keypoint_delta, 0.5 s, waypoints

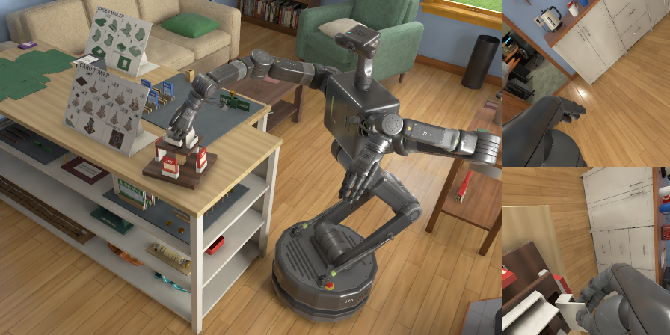R -211 975 1469, -44 82 36, -23 29 -93, 0, tips 15 38 124, 23 54 125, 5 51 125, -10 43 56, -22 42 51. L 376 891 1101, 0 100 0, 65 0 76, 96, tips 15 12 123, 21 -106 124, 4 -106 125, -13 -107 122, -28 -104 102. Base. Camera 1183, 4 60 80, 100 -7 0

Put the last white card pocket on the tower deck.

R500504502499501499499501499t500509497i499497499m501495498r500500500l500500500 L500500500 B500500500
